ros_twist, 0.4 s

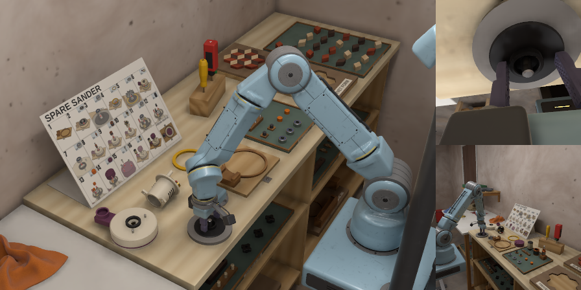R 455 255 849, 0 0 -100, 0 -100 0, 52. Base. Camera -183 1172 1948, 44 -67 -60, -84 -54 -1

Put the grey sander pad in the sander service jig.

twist: {linear: {x: 0.000, y: -0.006, z: -0.005}, angular: {x: 0.00, y: 0.00, z: 0.00}}
gripper: {position: 0.052}
cmd_vel: {linear: {x: 0.000, y: 0.000}, angular: {z: 0.000}}
